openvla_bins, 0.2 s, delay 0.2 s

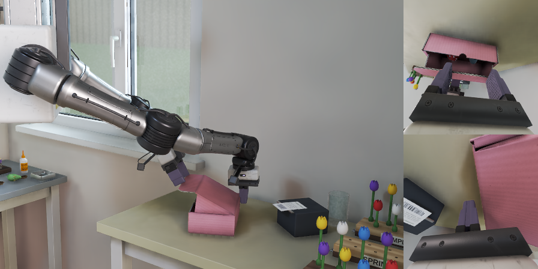R 136 204 1645, 3 97 25, -98 -2 19, 0. L -69 142 1701, 47 87 12, 14 -20 97, 70. Base. Camera 1573, 2 -98 -21

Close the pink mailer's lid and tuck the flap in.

124 143 133 126 126 128 1 128 128 128 128 128 128 191 128 128 128
